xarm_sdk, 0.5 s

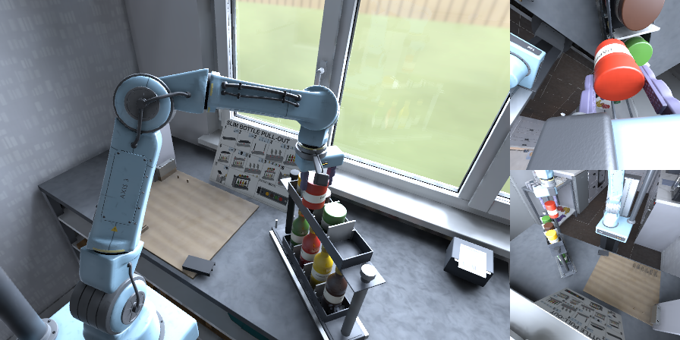R 463 -242 438, 0 0 -100, 77 -64 0, 55. Base. Camera -81 -438 886, 69 43 -58, 54 -84 1
arm.set_servo_cartesian([463.1, -241.8, 438.3, -179.8, -0.2, 50.1])
arm.set_gripper_position(653)
base.move(0.0, 0.0, 0.0)

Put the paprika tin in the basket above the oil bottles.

arm.set_servo_cartesian([441.7, -349.9, 427.8, -179.8, -0.1, 50.9])
arm.set_gripper_position(599)
base.move(0.0, 0.1, 0.0)
